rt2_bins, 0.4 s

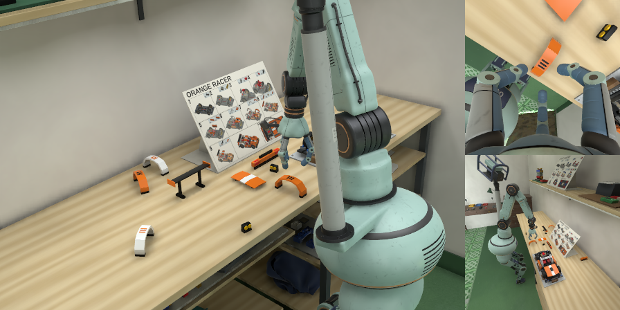R 257 -93 109, -2 9 -100, 10 -99 -9, 55, tips 0 -36 147, 31 18 146, -31 18 146. Base. Camera -700 1140 928, 63 -63 -45, -73 -68 -5

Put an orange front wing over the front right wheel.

0 128 128 120 128 129 119 155 128 128 128 128 128 128 128 128 128 128 128 128
